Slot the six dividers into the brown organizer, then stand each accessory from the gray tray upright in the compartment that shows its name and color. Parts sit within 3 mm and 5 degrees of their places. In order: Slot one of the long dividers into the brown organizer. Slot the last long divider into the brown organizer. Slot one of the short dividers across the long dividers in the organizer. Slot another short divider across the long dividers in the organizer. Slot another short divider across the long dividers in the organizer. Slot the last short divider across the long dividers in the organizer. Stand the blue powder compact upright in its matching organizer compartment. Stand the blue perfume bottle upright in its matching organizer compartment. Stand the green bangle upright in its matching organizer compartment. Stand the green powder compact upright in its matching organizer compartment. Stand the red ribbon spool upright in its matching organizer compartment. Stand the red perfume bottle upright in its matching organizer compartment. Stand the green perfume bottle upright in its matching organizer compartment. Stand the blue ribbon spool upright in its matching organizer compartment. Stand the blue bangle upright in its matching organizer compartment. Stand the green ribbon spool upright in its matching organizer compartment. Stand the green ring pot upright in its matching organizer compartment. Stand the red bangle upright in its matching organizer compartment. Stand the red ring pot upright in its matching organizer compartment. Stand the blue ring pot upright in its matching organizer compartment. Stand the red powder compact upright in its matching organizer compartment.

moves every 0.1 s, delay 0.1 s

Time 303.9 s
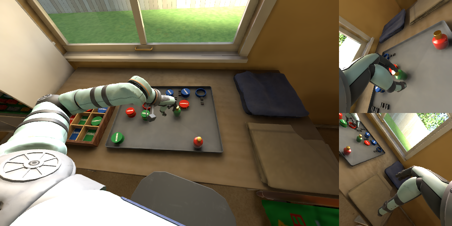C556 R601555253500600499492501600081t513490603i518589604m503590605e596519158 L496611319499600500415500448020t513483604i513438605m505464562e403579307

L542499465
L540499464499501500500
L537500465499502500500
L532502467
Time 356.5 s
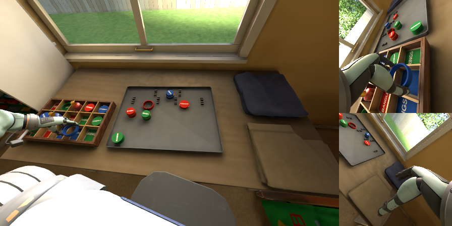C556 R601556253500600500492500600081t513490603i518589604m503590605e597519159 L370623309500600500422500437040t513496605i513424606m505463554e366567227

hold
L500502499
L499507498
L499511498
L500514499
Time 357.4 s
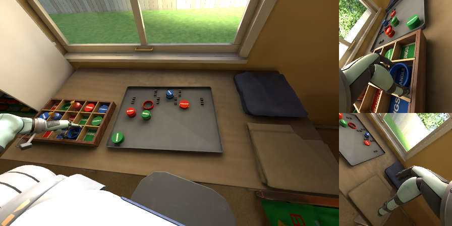C556 R601556253500600500492500600081t513490603i518589604m503590605e597519159 L370632309500600500422500437040t513496605i513424606m505463554e368573228

L501503499
L501501499t499493500i500508501m500499499
Lt500498500i500503500m500500499
Lt500501500i500499500m500501500
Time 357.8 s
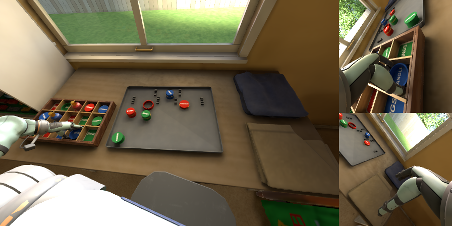C556 R601556253500600500492500600081t513490603i518589604m503590605e597519159 L370634309500600500423500437041t513496605i513424606m505463553e368574228

Li500499500m500501501
Lt500502500i500498500
Li500498500
Lt500502500
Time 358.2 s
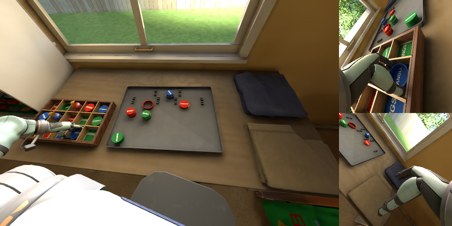C556 R601556253500600500492500600081t513490603i518589604m503590605e597519159 L370634309500600500423500437043t513498605i513421606m505463554e368574228

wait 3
Lt500501500
L500491500
L500478500
L508470498t500501500
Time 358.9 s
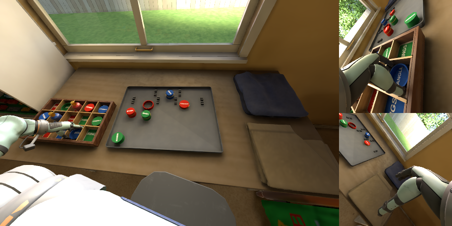C556 R601556253500600499492500600081t513490603i518589604m503590605e597519159 L370632309500600500423500437045t513500605i513420606m505463554e367572228

L521470496m500500501
L534476495i500501500m500500509
L545486494t500496501i500505501m500500507
L551493494t500501500i500500499m500500506
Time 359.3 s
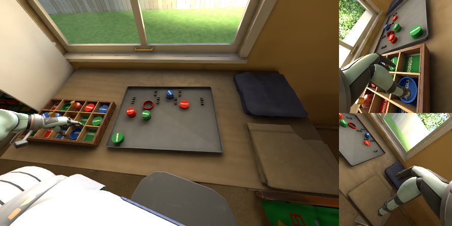C556 R601556253500600499492500600081t513490603i518589604m503590605e597519159 L381621308499600500423499437046t513501605i513421606m505464559e367565223

L552497494t500497500i500503500
L552499493t500494500i500506501m500500498
L553500493t500502499i500499500m500500501
L551501493t500503500i500501500
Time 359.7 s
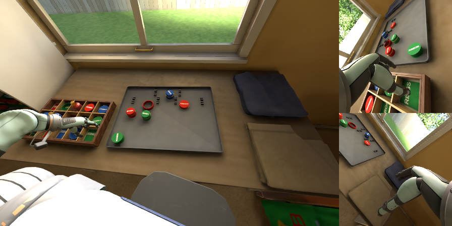C556 R601556253500600499492501600081t513490603i518589604m503590605e597519159 L404620305499600500423499437039t513496605i513426606m505464561e366563224

L547503494t500499500i500503500m500499500
L540506495t500499500i500499500m500499500
L531509496t500494500i500503500m500500499
L519509498t500502499i500496499m500500501
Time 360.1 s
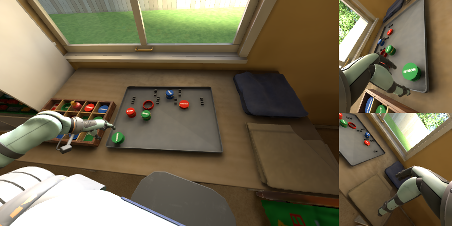C556 R601556253500600500492500600081t513490603i518589604m503590605e597519159 L423623303499600500423499437040t513497605i513425606m505463561e365565230

L507504499
Lm500500501
L500498499
hold
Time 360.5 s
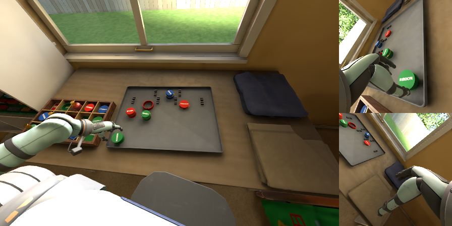C556 R601556253500600500492500600081t513490603i518589604m503590605e597519159 L426625302500600500423500437044t513499604i513422605m505463562e365567231

hold
L501507501
L501514501
L501516501
L500515500
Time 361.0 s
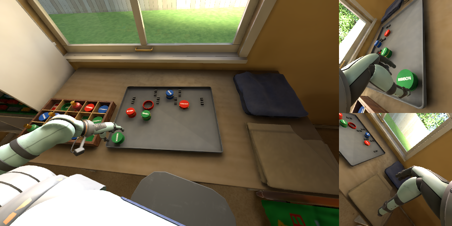C556 R601556253500600500492500600081t513490603i518589604m503590605e597519159 L426628303500600500422500437044t513499604i513422605m505463562e366569232

L500513499
L500509499
L500505500
hold
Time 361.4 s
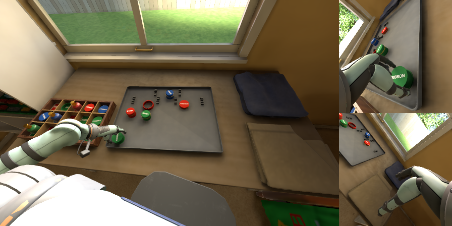C556 R601556253500600500492500600081t513490603i518589604m503590605e597519159 L426634303500600500422500437044t513499604i513422605m505463562e367573232

L500500499
L500499499t500496500i500504500
Lt500494500i500506500
Lt500494500i500506500
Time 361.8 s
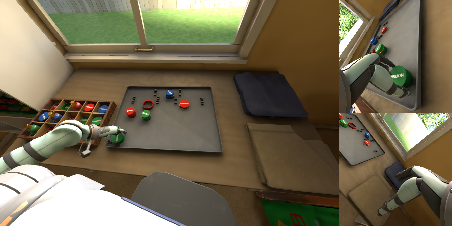C556 R601556253500600500492500600081t513490603i518589604m503590605e597519159 L426635303500600500423500437041t513497604i513424605m505463562e367573232

Lt500495500i500506500
Lt500496500i500506500
Lt500496500i500506500
Lt500496500i500505500
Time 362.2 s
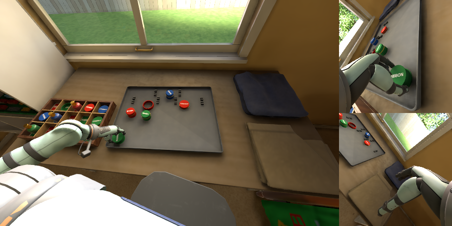C556 R601556253500600500492500600081t513490603i518589604m503590605e597519159 L426635303500600500423500437032t513492604i513431605m505463562e367573232

Lt500497500i500503500
Lt500493500i501507500m500500498
Lt500489499i501511499m500500497
hold
L500497500t501488499i501512498m500500497
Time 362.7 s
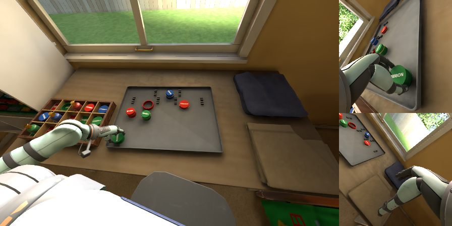C556 R601556253500600500492500600081t513490603i518589604m503590605e597519159 L426635303500600500423500437030t513490604i513433605m505463560e367573232

L500493500
L500483499m500500497
L499472499
L498462500
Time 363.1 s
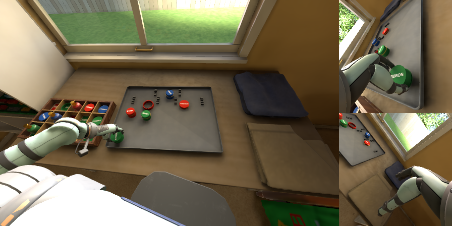C556 R601556253500600499492500600081t513490603i518589604m503590605e597519159 L426628303500600500423500437030t513490604i513433605m505463557e366568232

L495456502t500488499m500500498
L483460508e498480495
L470467515
L460477519m500500498
